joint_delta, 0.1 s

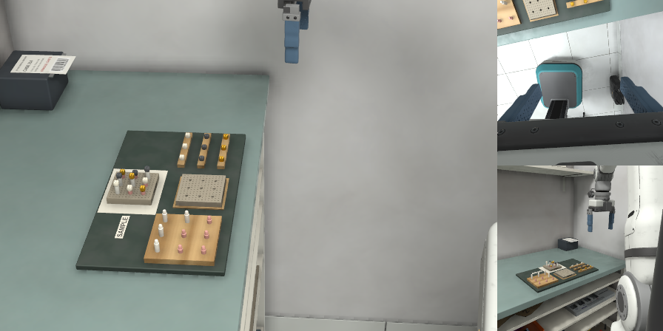R joints 25 14 98 0 69 -30, 504 -209 266, 0 0 -100, 9 -100 0, 110. Torso joints 500. Base. Camera 271 876 815, 23 -78 -58, -96 -27 -2

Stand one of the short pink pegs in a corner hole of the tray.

R450539473499483531500 B500500500
